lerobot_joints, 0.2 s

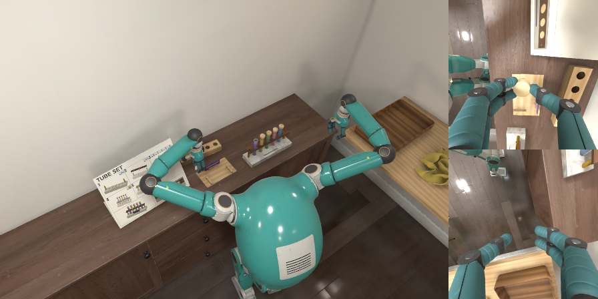R joints 93 138 -51 111 124 -100 8, 302 -495 1038, 1 0 -100, 100 0 1, 38, tips 0 -28 145, 12 27 146, -12 27 147. L joints 125 91 -72 124 -65 97 76, 402 246 969, -2 0 -100, 98 21 -2, 18, tips 0 18 145, 12 -17 146, -12 -17 146. Torso joints 358. Base. Camera -608 517 2382, 59 -24 -77, -36 -93 2
{"right_j1.pos": 93.3, "right_j2.pos": 137.9, "right_j3.pos": -50.8, "right_j4.pos": 111.2, "right_j5.pos": 123.5, "right_j6.pos": -99.6, "right_j7.pos": 7.6, "right_grip.pos": 30, "right_thumb_x.pos": 0.0, "right_thumb_y.pos": -27.8, "right_thumb_z.pos": 145.4, "right_index_x.pos": 11.5, "right_index_y.pos": 26.7, "right_index_z.pos": 146.4, "right_middle_x.pos": -11.5, "right_middle_y.pos": 27.2, "right_middle_z.pos": 146.8, "left_j1.pos": 125.2, "left_j2.pos": 90.5, "left_j3.pos": -71.5, "left_j4.pos": 123.9, "left_j5.pos": -65.1, "left_j6.pos": 96.8, "left_j7.pos": 75.9, "left_grip.pos": 14, "left_thumb_x.pos": 0.0, "left_thumb_y.pos": 17.6, "left_thumb_z.pos": 144.9, "left_index_x.pos": 11.5, "left_index_y.pos": -16.9, "left_index_z.pos": 146.3, "left_middle_x.pos": -11.5, "left_middle_y.pos": -17.1, "left_middle_z.pos": 146.4, "t1.pos": 357.8, "forward.pos": 0.0, "left.pos": 0.0, "turn_left.pos": 0.0}

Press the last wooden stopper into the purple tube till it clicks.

{"right_j1.pos": 93.3, "right_j2.pos": 137.9, "right_j3.pos": -51.1, "right_j4.pos": 111.3, "right_j5.pos": 123.5, "right_j6.pos": -99.4, "right_j7.pos": 7.5, "right_grip.pos": 30, "right_thumb_x.pos": 0.0, "right_thumb_y.pos": -27.9, "right_thumb_z.pos": 145.0, "right_index_x.pos": 11.5, "right_index_y.pos": 27.2, "right_index_z.pos": 146.5, "right_middle_x.pos": -11.5, "right_middle_y.pos": 27.2, "right_middle_z.pos": 146.8, "left_j1.pos": 127.4, "left_j2.pos": 79.0, "left_j3.pos": -71.7, "left_j4.pos": 120.3, "left_j5.pos": -65.5, "left_j6.pos": 95.9, "left_j7.pos": 84.3, "left_grip.pos": 2, "left_thumb_x.pos": 0.0, "left_thumb_y.pos": -1.6, "left_thumb_z.pos": 136.7, "left_index_x.pos": 11.5, "left_index_y.pos": -1.0, "left_index_z.pos": 140.3, "left_middle_x.pos": -11.5, "left_middle_y.pos": -0.1, "left_middle_z.pos": 140.4, "t1.pos": 358.9, "forward.pos": 0.0, "left.pos": 0.0, "turn_left.pos": 0.0}
